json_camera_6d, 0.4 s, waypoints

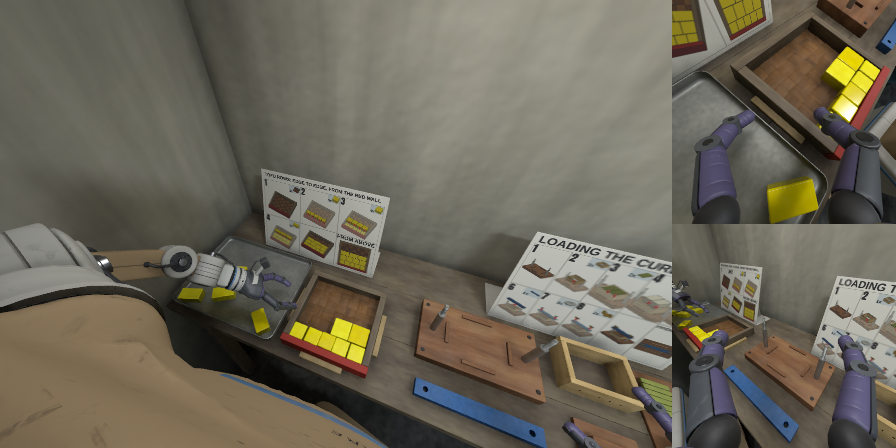R 419 290 374, -30 -57 76, 95 -21 22, 126, tips 0 -74 146, 0 74 147. L -136 203 712, 72 40 56, 34 51 -79, 70, tips 0 43 146, 0 -43 147. Base. Head 33 45. Camera 730, 0 -71 -71
{"right": {"position": [0.419, 0.290, 0.374], "rotation": [-0.033, -0.794, -0.606, 0.952, -0.209, 0.222], "gripper": 0.126, "thumb": [0.000, -0.074, 0.146], "index": [0.000, 0.074, 0.147]}, "left": {"position": [-0.136, 0.203, 0.712], "rotation": [0.599, -0.766, -0.232, 0.340, 0.506, -0.793], "gripper": 0.070, "thumb": [0.000, 0.043, 0.146], "index": [0.000, -0.043, 0.147]}, "base": [0.000, 0.000, 0.000], "head": [0.576, 0.784]}

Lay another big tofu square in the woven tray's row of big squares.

{"right": {"position": [0.420, 0.290, 0.375], "rotation": [-0.033, -0.794, -0.607, 0.953, -0.209, 0.221], "gripper": 0.126, "thumb": [0.000, -0.074, 0.146], "index": [0.000, 0.074, 0.147]}, "left": {"position": [-0.201, 0.180, 0.737], "rotation": [0.409, -0.904, -0.122, 0.715, 0.401, -0.573], "gripper": 0.070, "thumb": [0.000, 0.044, 0.146], "index": [0.000, -0.044, 0.147]}, "base": [0.000, 0.000, 0.000], "head": [0.576, 0.784]}
